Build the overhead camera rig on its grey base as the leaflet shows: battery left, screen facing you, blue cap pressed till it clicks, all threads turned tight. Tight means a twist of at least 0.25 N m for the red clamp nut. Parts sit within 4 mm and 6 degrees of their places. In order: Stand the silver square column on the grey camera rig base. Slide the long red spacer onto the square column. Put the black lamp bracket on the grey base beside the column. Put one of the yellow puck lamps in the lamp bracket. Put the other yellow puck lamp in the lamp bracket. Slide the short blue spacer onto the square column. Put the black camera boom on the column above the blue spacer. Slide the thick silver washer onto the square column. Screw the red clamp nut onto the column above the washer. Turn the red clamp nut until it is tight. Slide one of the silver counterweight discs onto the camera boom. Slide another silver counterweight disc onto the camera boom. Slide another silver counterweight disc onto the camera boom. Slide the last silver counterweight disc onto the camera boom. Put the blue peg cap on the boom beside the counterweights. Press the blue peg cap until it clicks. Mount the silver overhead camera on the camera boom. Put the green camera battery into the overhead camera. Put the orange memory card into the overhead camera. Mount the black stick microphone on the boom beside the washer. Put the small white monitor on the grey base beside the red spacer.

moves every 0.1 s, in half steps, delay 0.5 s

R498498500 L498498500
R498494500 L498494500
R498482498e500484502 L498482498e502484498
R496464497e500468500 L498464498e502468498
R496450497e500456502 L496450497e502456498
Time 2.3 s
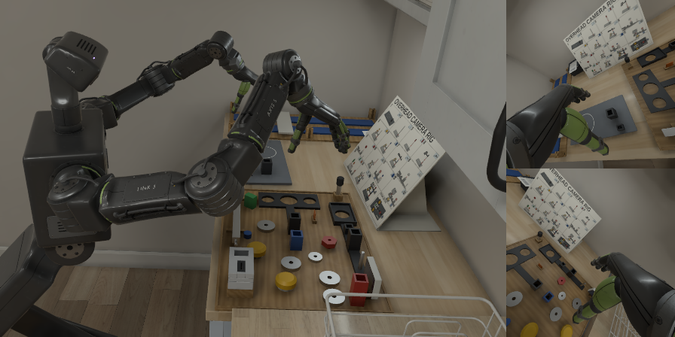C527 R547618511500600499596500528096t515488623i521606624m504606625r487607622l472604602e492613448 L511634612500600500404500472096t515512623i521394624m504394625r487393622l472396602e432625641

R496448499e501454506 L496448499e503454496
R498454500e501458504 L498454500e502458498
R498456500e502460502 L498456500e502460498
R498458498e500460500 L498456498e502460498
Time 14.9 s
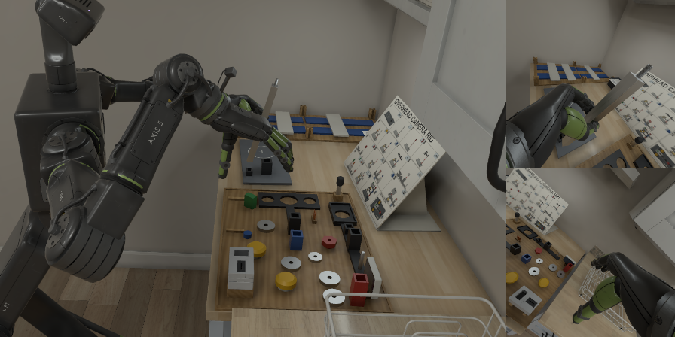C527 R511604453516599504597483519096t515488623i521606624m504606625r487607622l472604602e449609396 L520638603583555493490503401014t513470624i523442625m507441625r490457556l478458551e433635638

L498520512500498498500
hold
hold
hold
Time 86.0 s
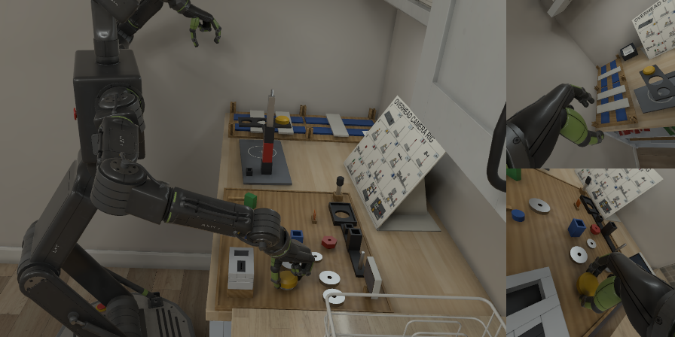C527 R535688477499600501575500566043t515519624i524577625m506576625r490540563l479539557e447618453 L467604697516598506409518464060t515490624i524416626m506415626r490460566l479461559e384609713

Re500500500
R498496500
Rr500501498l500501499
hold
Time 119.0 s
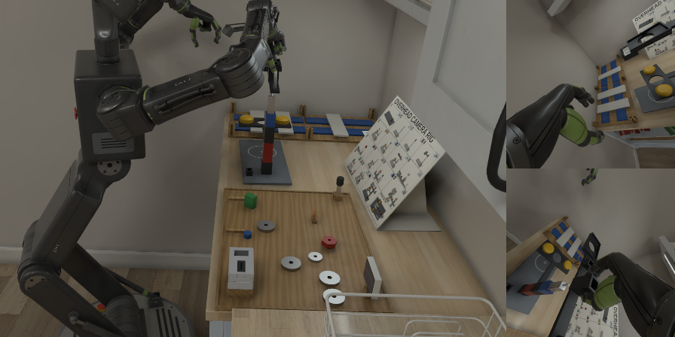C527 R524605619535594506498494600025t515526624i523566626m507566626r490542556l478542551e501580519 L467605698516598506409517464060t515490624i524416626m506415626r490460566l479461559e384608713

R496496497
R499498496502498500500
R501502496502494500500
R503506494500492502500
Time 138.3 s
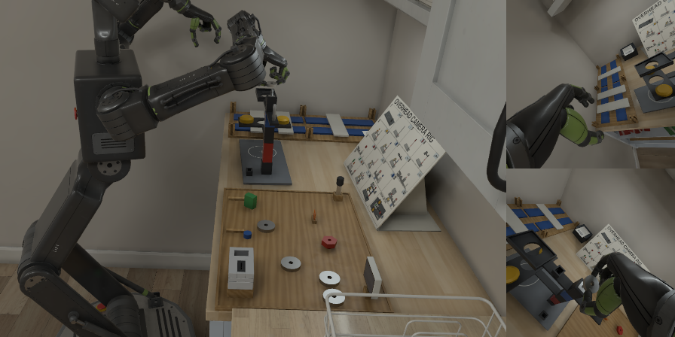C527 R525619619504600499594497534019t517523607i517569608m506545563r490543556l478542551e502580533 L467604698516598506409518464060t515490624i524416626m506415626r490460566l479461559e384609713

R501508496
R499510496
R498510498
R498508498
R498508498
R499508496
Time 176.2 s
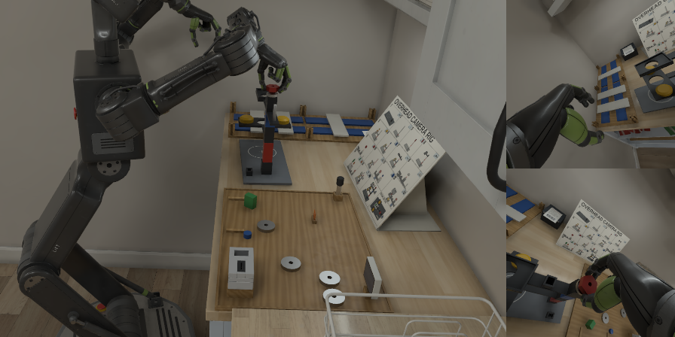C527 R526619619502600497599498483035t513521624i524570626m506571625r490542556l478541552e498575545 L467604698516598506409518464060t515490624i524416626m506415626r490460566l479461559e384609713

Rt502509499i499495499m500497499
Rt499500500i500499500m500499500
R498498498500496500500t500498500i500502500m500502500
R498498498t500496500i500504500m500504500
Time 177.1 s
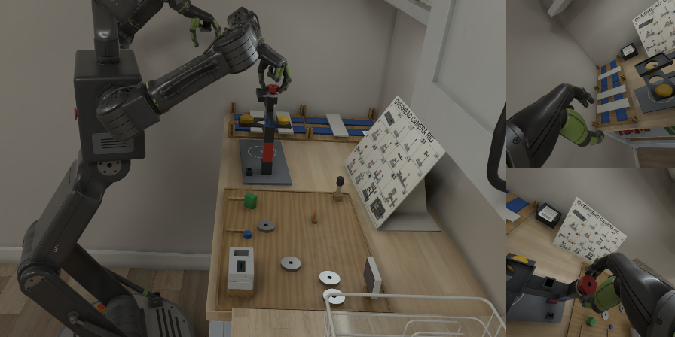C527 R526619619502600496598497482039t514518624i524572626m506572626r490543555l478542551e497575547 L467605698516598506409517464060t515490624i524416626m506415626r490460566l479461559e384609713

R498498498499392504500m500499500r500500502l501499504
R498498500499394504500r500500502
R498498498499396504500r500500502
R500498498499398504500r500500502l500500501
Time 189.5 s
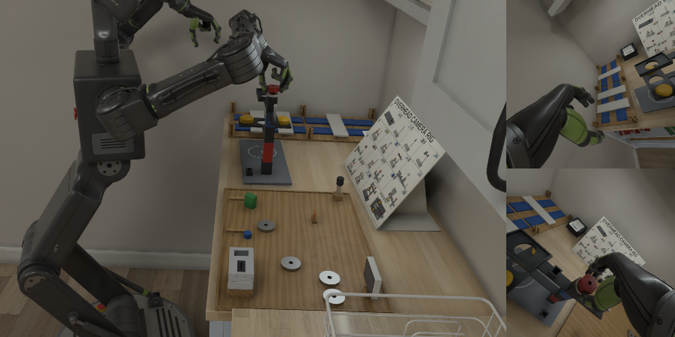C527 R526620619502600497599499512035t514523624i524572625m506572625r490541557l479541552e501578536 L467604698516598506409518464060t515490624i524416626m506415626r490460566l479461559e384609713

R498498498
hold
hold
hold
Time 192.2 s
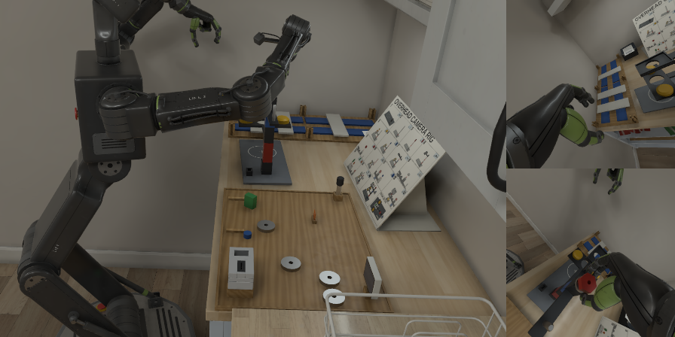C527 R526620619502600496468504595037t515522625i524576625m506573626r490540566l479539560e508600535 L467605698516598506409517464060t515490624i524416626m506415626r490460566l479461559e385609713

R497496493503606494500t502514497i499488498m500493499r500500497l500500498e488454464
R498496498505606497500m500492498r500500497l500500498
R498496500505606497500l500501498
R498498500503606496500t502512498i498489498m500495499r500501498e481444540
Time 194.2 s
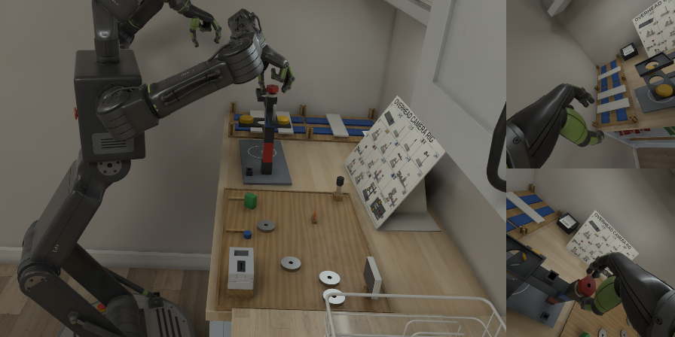C527 R526620619502600496599498517049t515514624i524579625m506578625r490540560l479539555e501579538 L467605698516598506409517464060t515490624i524416626m506415626r490460566l479461559e385609713

R496498497500502500500t500501499i500500499m500503500
Rt500508498i499498498m500502499r500500497l500501498
R498498498500502500500t501515496i499494498m500498498l501500497
R498498498502520500500i499492499r500500497l501500497e495484507
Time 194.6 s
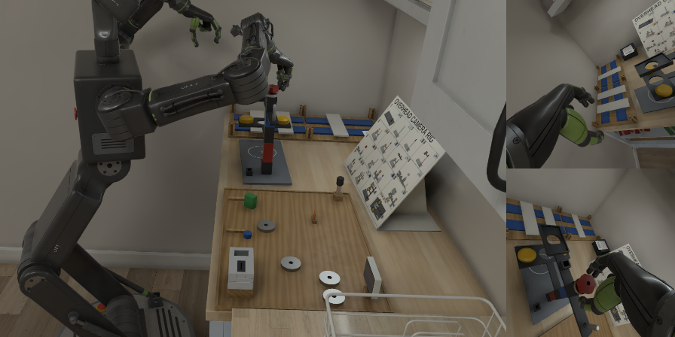C527 R527620618503600496569501572045t515517624i524577625m506576625r490541565l479539558e505587526 L467604698516598506409518464060t515490624i524416626m506415626r490460566l479461559e384609713

R498498498502554498500t502516497i499490499m500495499r500500497l501500497
R498496500502580498500i499489498m500495499r500500497
R498496500502590498500t504516497m500495499r500500497l500500498
R500498500503590496500r500500497l500500498e478466573
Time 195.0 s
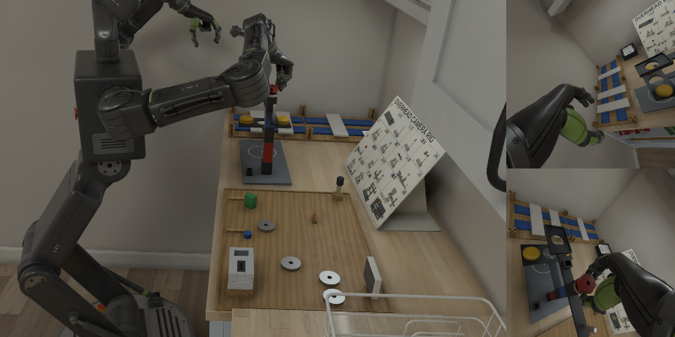C527 R526620618503600496567501574037t515521624i524573625m506571625r490540566l479539559e505588526 L467605698516598506409518464060t515490624i524416626m506415626r490460566l479461559e384609713

R500498500501590496500t506517496i499491498l500500498
R498498500501574496500t508517497r500501497l500501498
R500498500500540498500
hold
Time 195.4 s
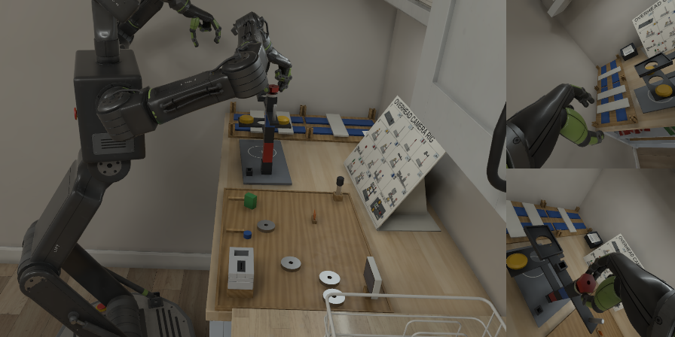C527 R526620618502600497592500540033t512522624i524572625m506569624r490540561l479539555e502581534 L467604698516598506409518464060t515490624i524416626m506415626r490460566l479461559e384609713

Rt509517496r499501499l500501499
hold
R498498498
Rt510517496i498491498r500502499l500501499
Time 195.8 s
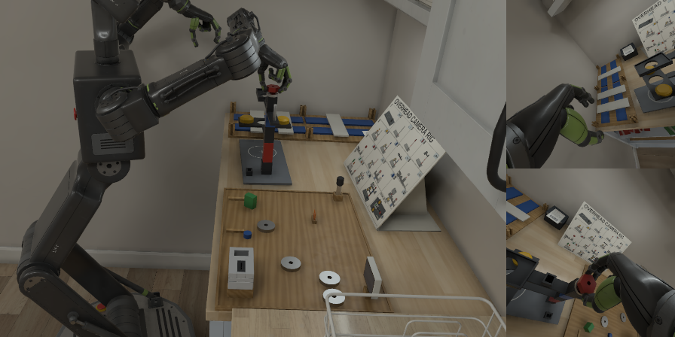C527 R526620618502600496599497487033t511522624i524571625m506569624r490540558l479540553e499577545 L467604698516598506409518464060t515490624i524416626m506415626r490460566l479461559e385609713

hold
hold
R502498500t505511498i499494499m500497499
R504498503500498500500t500503500i500498500m500499500r500499500
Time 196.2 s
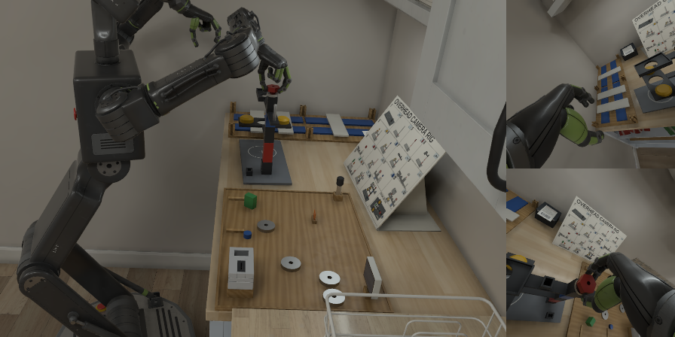C527 R526620618502600496598497482033t512522624i524571625m506569624r490542557l478541551e499577547 L467604698516598506409518464060t515490624i524416626m506415626r490460566l479461559e385609713

R503498505500496500500t499499500i500501500m500502500
R503498505502490498500t500497500i500504500m500504500
R502498502500458500500t501495500i500507500m500508500r500500501l500499501
R501498496498422502500t502496500i500505500m500508501r500499502l501497503
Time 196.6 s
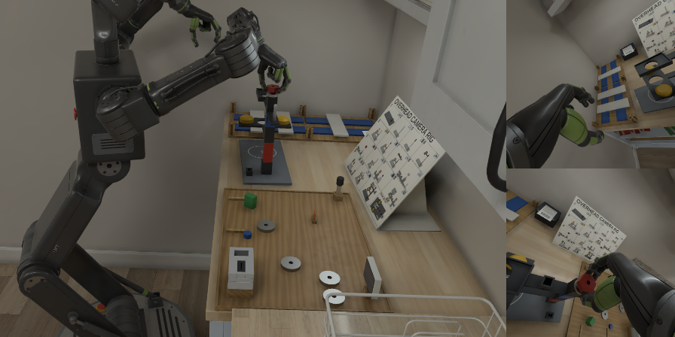C527 R526620618502600496598497482033t515522624i524572625m506569624r490543556l478542550e499577547 L467604698516598506409518464060t515490624i524416626m506415626r490460566l479461559e385609713

R499498492499406504500t502497500r500498506l500499504e523526423
R499498492499404504500r500499504l500499503e520532428
R499498496499404504500t501500500l501499505e518540442
R496498497497404504500t500501500r500500502l501499504
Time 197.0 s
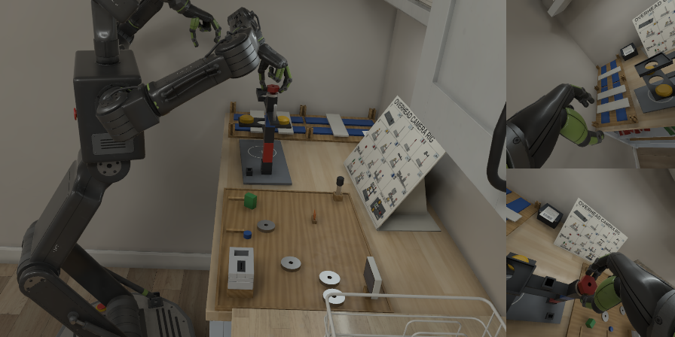C527 R527620619503600496599497489041t513518624i524575625m506572624r490542556l478542550e500578544 L467605698516598506409517464060t515490624i524416626m506415626r490460566l479461559e385609713

R498498498498404502500l501500504
R498498498500410502500r500500502
R501498496502444502500r500500502
R499498496502480500500r500500502
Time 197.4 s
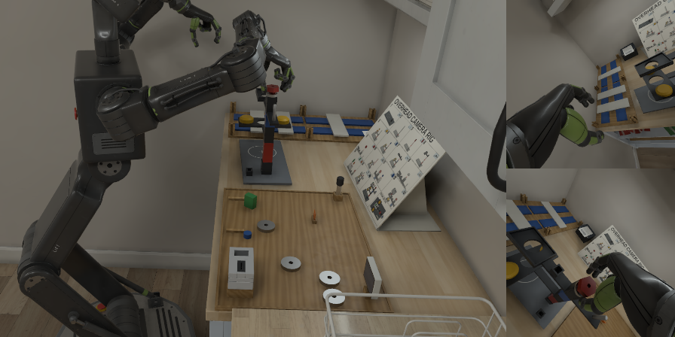C527 R527620619502600496588500547050t515514624i524578625m506579625r490540561l478540554e503582532 L467604698516598506409518464060t515490624i524416626m506415626r490460566l479461559e385609714

R497498495500496500500r500500502
R496498497
hold
R498498498500502500500
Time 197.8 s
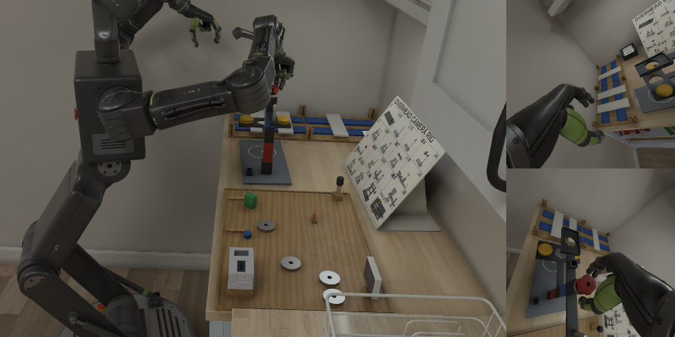C527 R527620619503600496537503593049t515515624i524578625m506579625r490541563l479539559e507592525 L467604698516598506409518464060t515490624i524416626m506415626r490460566l479461559e384609713

R496500499500512500500
R494500501500518500500
R494498501502514498500
hold
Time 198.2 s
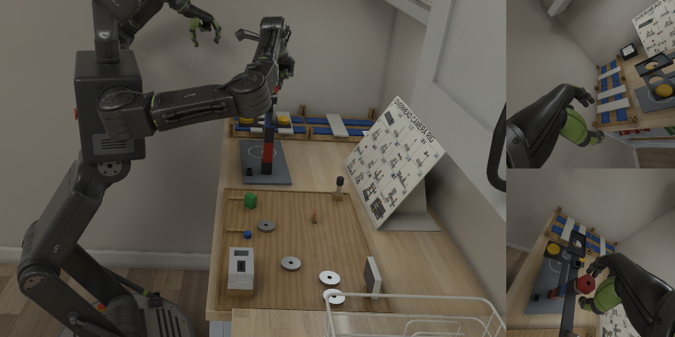C527 R527620619503600496528503596049t515515624i524578625m506579625r490541565l479539560e507594525 L467604698516598506409518464060t515490624i524416626m506415626r490460566l479461559e384609713

R499498496500500500500
R501498496t500506500i500494500m500494500
Rt500512500i500488500m500488500
Rt500512500i500488500m500488500
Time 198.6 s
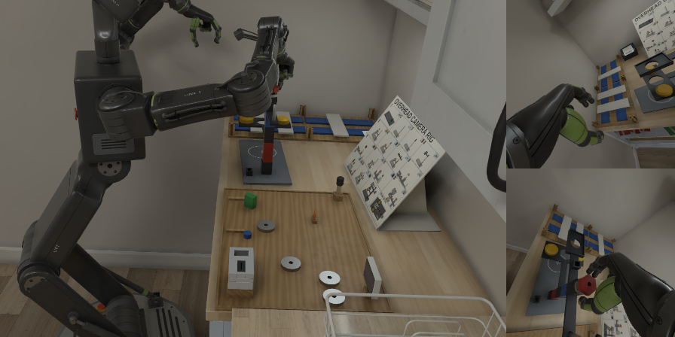C527 R526620619502600496535503594049t515515624i524578625m506579625r490541565l479539560e507593526 L467604698516598506409517464060t515490624i524416626m506415626r490460566l479461559e385609713

Rt500501500i500500499m500501500
Rt501511497i499497498m500500498r500500499l500500499
Rt502521495i499492498m500495497r500500497l500500497
R498498498500502500500t503525493i499489498m500491497
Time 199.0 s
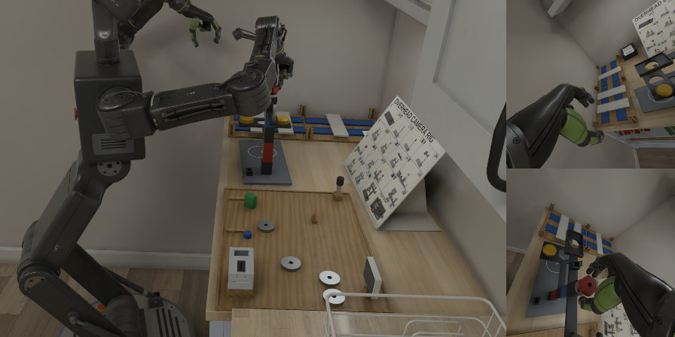C527 R526620620502600497537502593046t515516624i524577625m506577625r490541565l479539560e507593526 L467604698516598506409518464060t515490624i524416626m506415626r490460566l479461559e385609713

R498498500502516500500r500500497l501500497
R498498500502530498500t503526493i498486497m500489497r500500497e494480499
R498498500500536498500l501501498
R498496500500536498500r500500497l500500498
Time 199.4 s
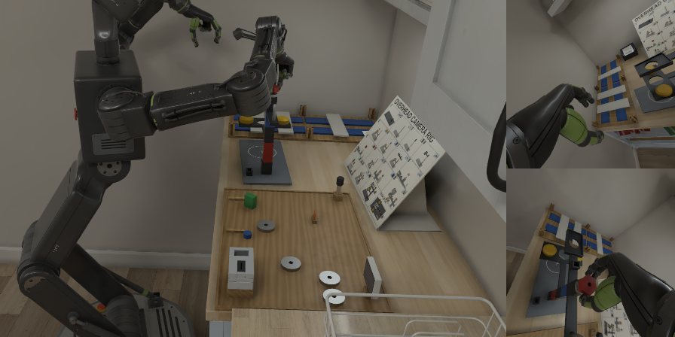C527 R526620620502600496537502593037t515519625i524571625m506571625r490541565l479539559e507593526 L467604698516598506409518464060t515490624i524416626m506415626r490460566l479461559e385609713

R498498498502536498500t505527493l500500498
R498498498502538498500i498488497r500501497l500500498
R498498498500538498500
R498498500500536498500
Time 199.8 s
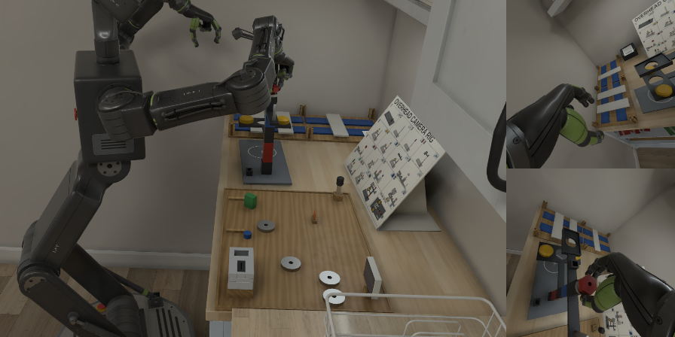C527 R526620619502600497547502588034t514521624i524570625m506570624r490540561l479539556e506591525 L467604698516598506409518464060t515490624i524416626m506415626r490460566l479461559e384609713

R498498500500536498500r499501499l500501499
R498498500502536498500e490476523
R498498500502534498500t507527493r500501499l500501499
R496498499502532498500
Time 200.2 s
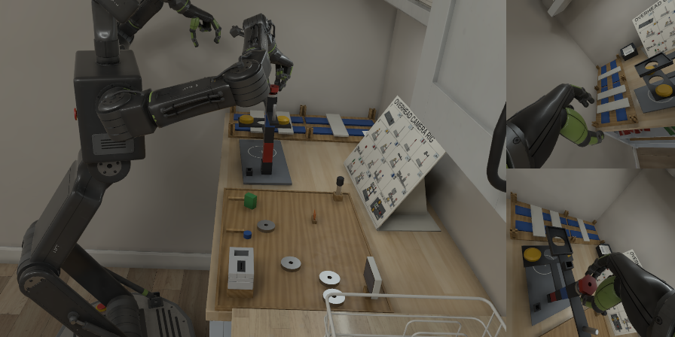C527 R526620619502600497569501572034t513521624i524570625m506569625r490541558l479540553e505587527 L467604698516598506409518464060t515490624i524416626m506415626r490460566l479461559e384609713

R498498500500530498500
R498498500500528500500
R498498500500528500500
R498498500502528498500t508527492m499489496r499501499l500501500
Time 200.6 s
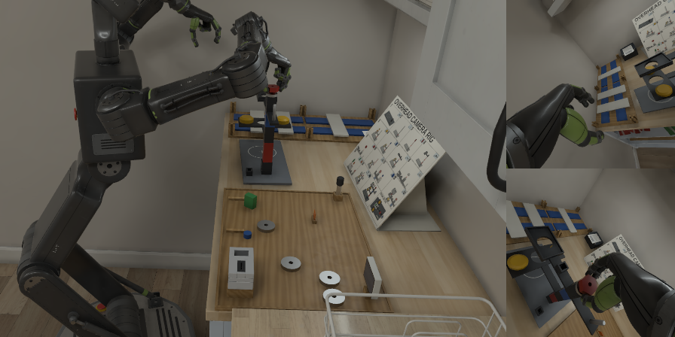C527 R526620619502600496586500552034t512521624i523570625m506569625r490542557l478541552e503583531 L467604698516598506409518464060t515490624i524416626m506415626r490460566l479461559e384609713

R496498499502528498500
R496498499500528498500
R498498502500528498500
R498498500500528498500t509526493
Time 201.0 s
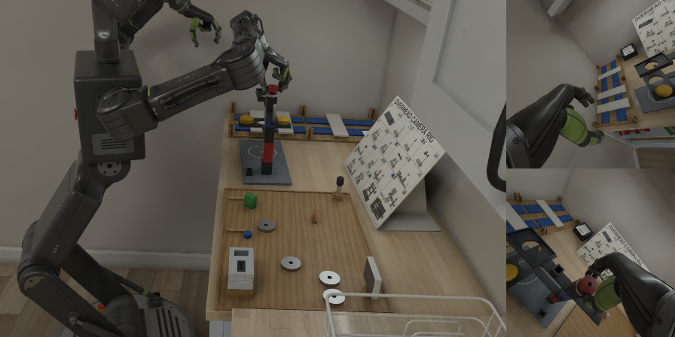C527 R526620619502600496596499529034t513521624i523570625m506570625r490542556l478541551e502580536 L467604698516598506409518464060t515490624i524416626m506415626r490460566l479461559e384609713

R498498500502528498500
R498498500502528498500e490490527
R498498500500522498500
R498498502500516500500
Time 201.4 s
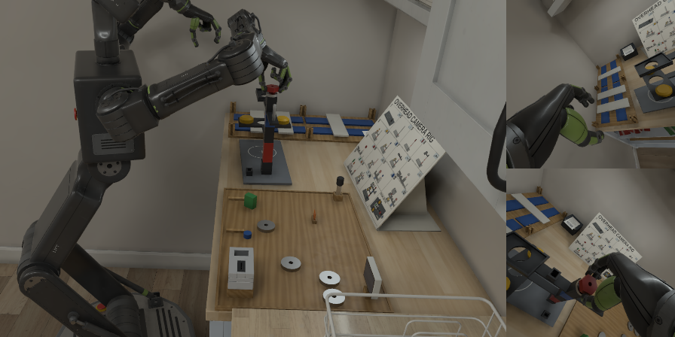C527 R526620619502600496599498512034t513522624i523570625m506570625r490543556l478542551e501579540 L467604698516598506409518464060t515490624i524416626m506415626r490460566l479461559e384609713

R498498500500512500500t511526493
R498498500500510498500
R498498500502510498500
R498498500502512500500t513526492i498487496
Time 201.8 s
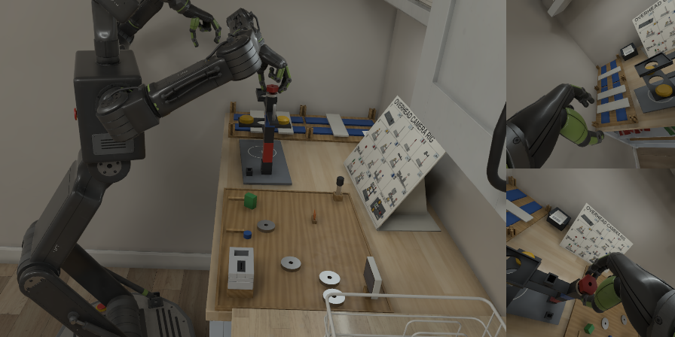C527 R526620619502600497600497492034t512521624i524570625m506570625r490543556l478542551e499577545 L467604698516598506409518464060t515490624i524416626m506415626r490460566l479461559e385609713

R498498500500512500500
R498498502500510498500e492492515
R498498502500510498500
R498498500500512500500e490490513
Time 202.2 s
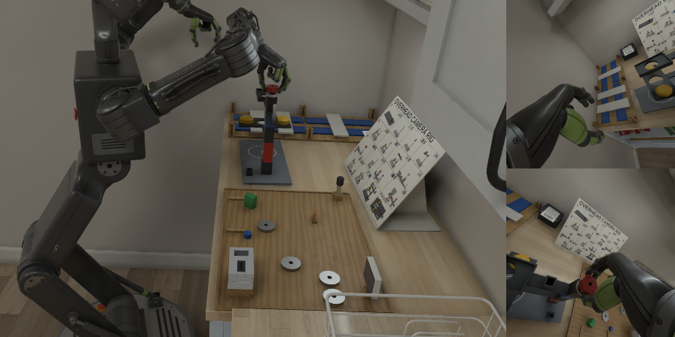C527 R526620619502600496599497484034t512522624i524570625m506570625r490543556l478542551e498577547 L467604698516598506409518464060t515490624i524416626m506415626r490460566l479461559e385609713

R498498500502512500500
R498498502502512498500e490490513
R498498498500496500500t514526492i498485496m500487495e502502500
hold
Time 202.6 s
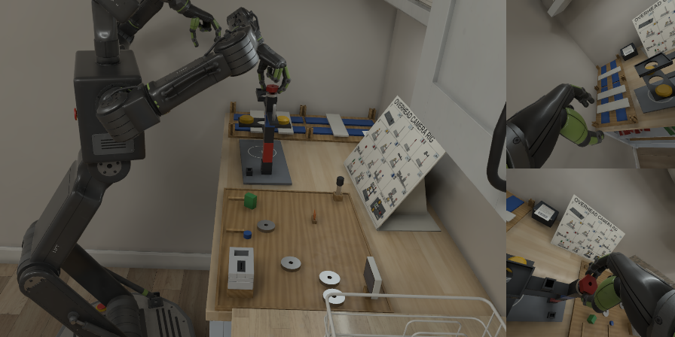C527 R525620619502600496597497477034t512522624i524570625m506571625r490543556l478542551e497576549 L467604698516598506409518464060t515490624i524416626m506415626r490460566l479461559e385609713

hold
hold
hold
R498498498500500500500
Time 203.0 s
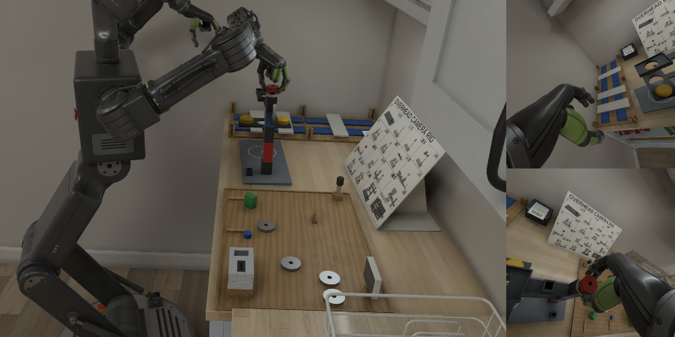C527 R525620619502600496595497470034t512522624i524571625m505571625r490543556l478542551e496574551 L467604698516598506409518464060t515490624i524416626m506415626r490460566l479461559e385609713

hold
hold
hold
Rt508517496i497490498m500492498
Rt502504500i499498500m500498500
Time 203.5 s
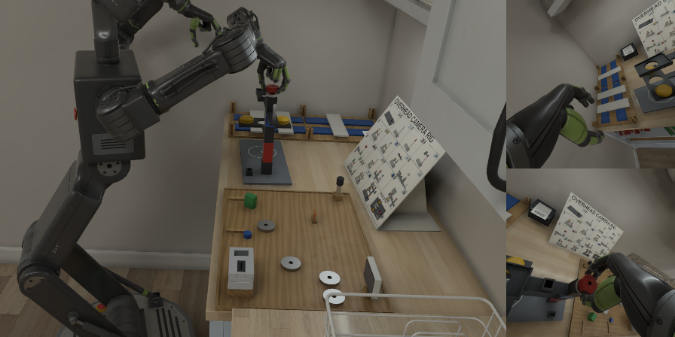C527 R525620619502600496597497474033t514522624i525571625m506570624r490543556l478542551e497575549 L467604698516598506409518464060t515490624i524416626m506415626r490460566l479461559e385609713

Rt500498500i500501500m500501500
Rt501497500i500503500m500503500
Rt501494500i500506500m500506500r500499501l500500501
Rt501494500i499507500m500508500r500498504l501498503
Ri499504500m501506500l501497504
Rt500499500m501502500r500499506l500499504
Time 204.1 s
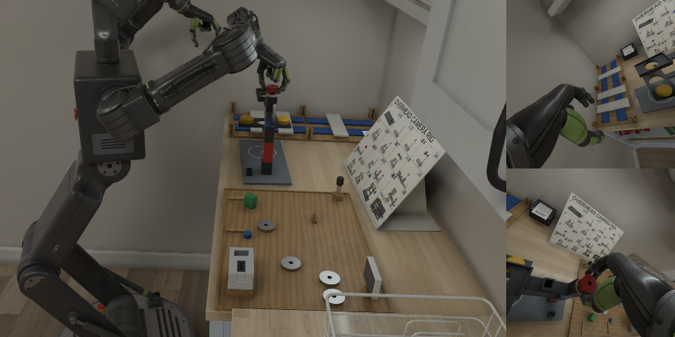C527 R525620619502600496597497475035t514521624i525572626m506570625r490543556l478542551e497575549 L467604698516598506409518464060t515490624i524416626m506415626r490460566l479461559e385609713

R499490496l500500503
R498464498500502500500r500499504l500500503
R498446489r500499503e478466498
R497452459500496498500r500500502e482458461
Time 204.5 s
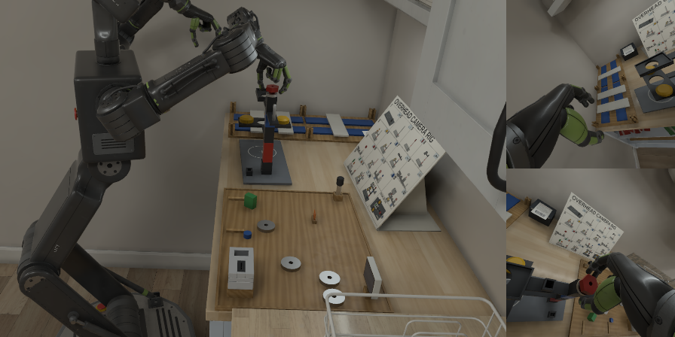C527 R525620619502600496597497474049t515515624i524579626m506578625r490541558l478541553e497575549 L467605698516598506409517464060t515490624i524416626m506415626r490460566l479461559e385609713

R496470424502490498500t500494500i500506500m500507500r500500502l501500501e499474421
R495502404502484500500e513498395
R496530398502480500500l501500501e516516387
R498546402500476500500e513528385
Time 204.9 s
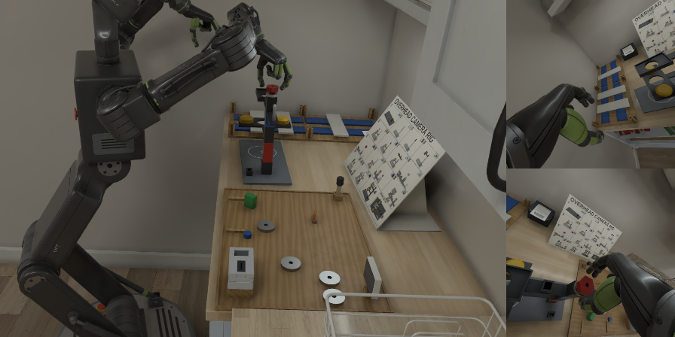C527 R525615619501600496596497474050t515514624i524579626m507579625r490540564l478540558e496574550 L467604698516598506409517464060t515490624i524416626m506415626r490460566l479461559e385609714

R497554406500474502500e506538388
R496558412500472502500
R496562414500470500500
R496566414502470500500
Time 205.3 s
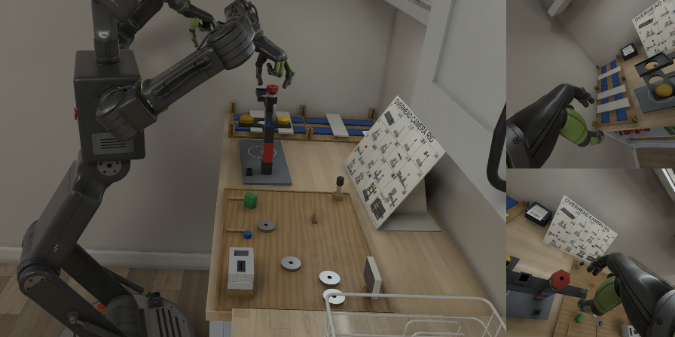C527 R525613600503600497599497484061t515509624i524584626m507585625r490540566l479540559e496569527 L467604698516598506409518464060t515490624i524416626m506415626r490460566l479461559e385609714

R495568416502470502500
R497572420500468502500
R498576425500468502500e453566405
R498578427500470502500e445564414
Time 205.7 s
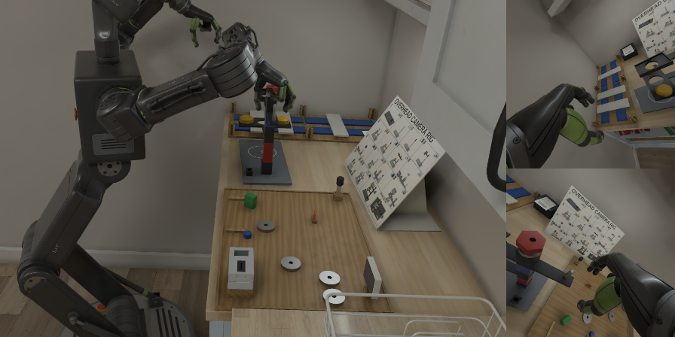C527 R524625583502600498600498503062t515509624i524585626m507585625r490540566l479540559e497576508 L467605698516598506409517464060t515490624i524416626m506415626r490460566l479461559e385609713

R495578428500470502500e438564421
R497580431500470500500e434558433
R496584435502472500500
R496586439502476502500
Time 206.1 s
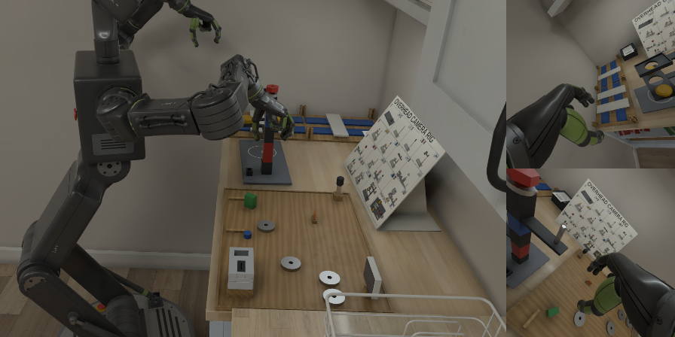C527 R524640566502600499596499527062t515509624i524585626m507586625r490540566l479540559e491591485 L467604698516598506409518464060t515490624i524416626m506415626r490460566l479461559e384609713

R497586443500478502500
R498584451500482500500
R498576461500486500500
R500562476
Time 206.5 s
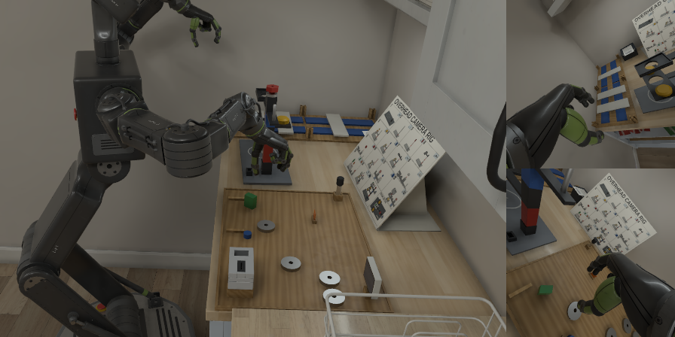C527 R524658551501600499588500548062t515509624i524585626m507586625r490540566l479540559e478605468 L467604698516598506409518464060t515490624i524416626m506415626r490460566l479461559e385609713

R500544488500498500500
R498522498
hold
R498498500
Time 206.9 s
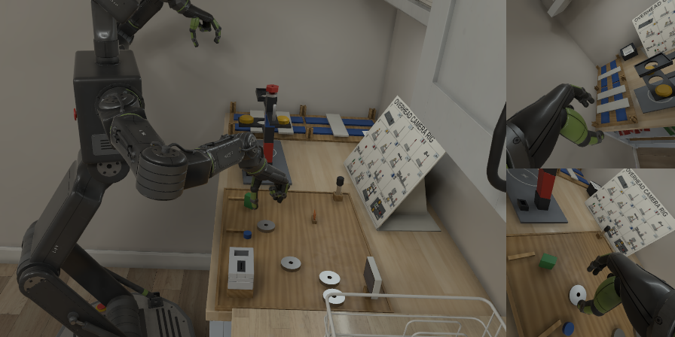C527 R523679539500600500579500562062t515509624i524585626m507586625r490540566l479540559e465614459 L467604697516598506409518464060t515490624i524416626m506415626r490460566l479461559e385609713

hold
hold
hold
R500498498
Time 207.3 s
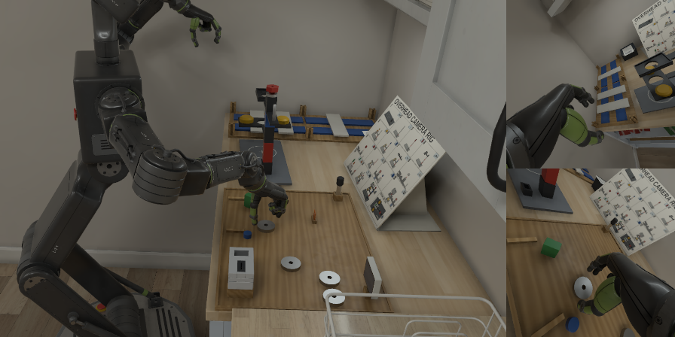C527 R523685537499600500578500562062t515509624i524585626m507586625r490540566l479540559e465615459 L467604698516598506409518464060t515490624i524416626m506415626r490460566l479461559e385609713

R502498498
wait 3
R498502500
R500506500
R502510500500498500500
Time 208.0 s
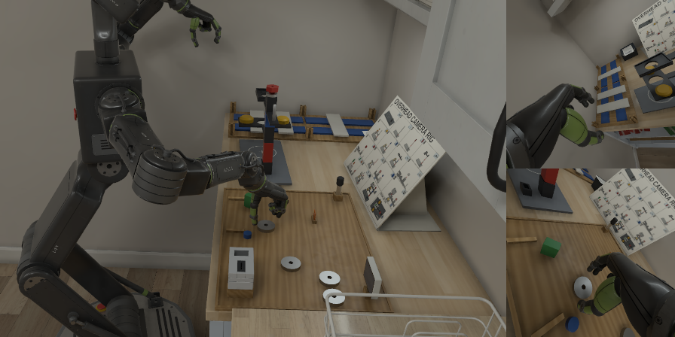C527 R523685537499600500578500562062t515509624i524585626m507586625r490540566l479540559e465615459 L467604698516598506409518464060t515490624i524416626m506415626r490460566l479461559e385609713

R502510498
R500510498500498500500
R500510500
R500510500
R498510500
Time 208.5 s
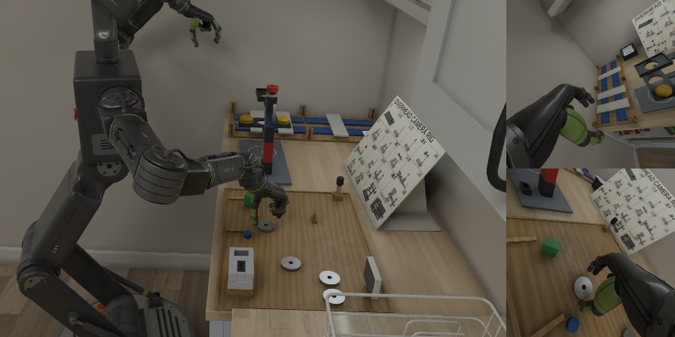C527 R523686537499600500578500562062t515509624i524585626m507586625r490540566l479540559e466615460 L467604698516598506409518464060t515490624i524416626m506415626r490460566l479461559e385609713

R498510500
R498508500
R498508500
R498510500
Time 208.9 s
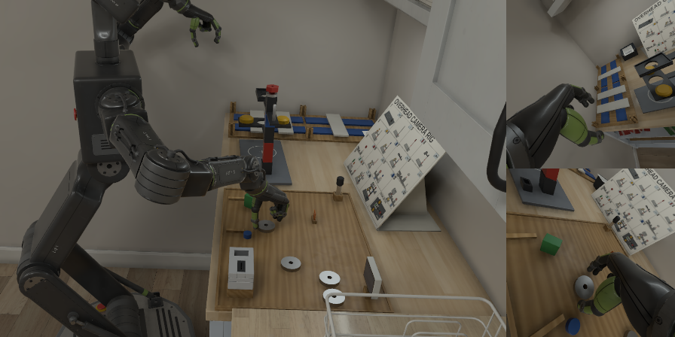C527 R524689537499600500577501563062t515509624i524585626m507586625r490540566l479540559e467615460 L467604698516598506409518464060t515490624i524416626m506415626r490460566l479461559e385609713

R498498498i500501500
hold
hold
hold
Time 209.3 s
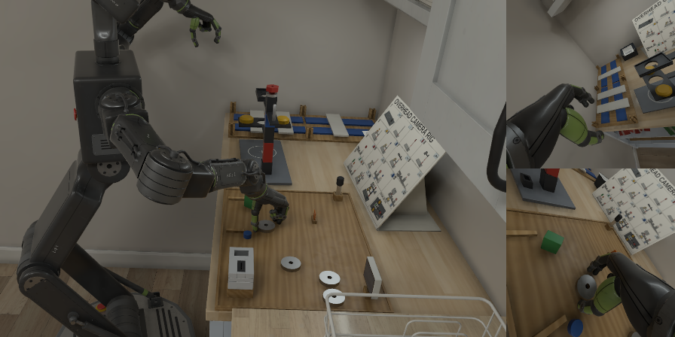C527 R524691537499600500577501563062t515509624i524585626m507586625r490540566l479540559e468616460 L467604698516598506409518464060t515490624i524416626m506415626r490460566l479461559e385609713

hold
hold
Rt500509500i500492500m500492500
Rt500513500i500488500m500488500
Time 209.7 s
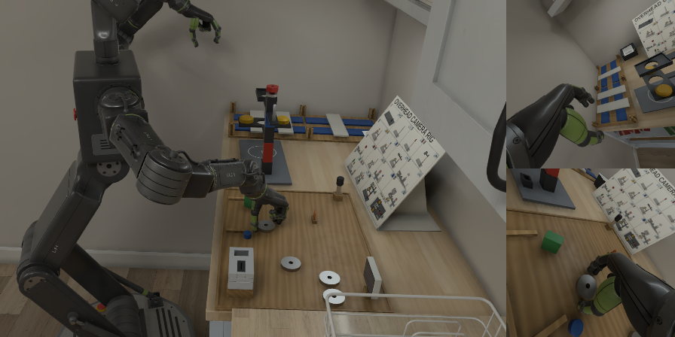C527 R524691537499600500577500563062t515508624i524585626m506586625r490540566l479540559e468616460 L467604698516598506409518464060t515490624i524416626m506415626r490460566l479461559e385609713

Rt500512500i500488500m500488500
Rt501501500i500501500m500501500
Rt501507499i499499499m500500499r500501498l500500499
Rt502516497i499495499m500495498r500500497l500500497
R500498500t501520496i499491499m499492498
R500492500t501517497r500500497l501500498
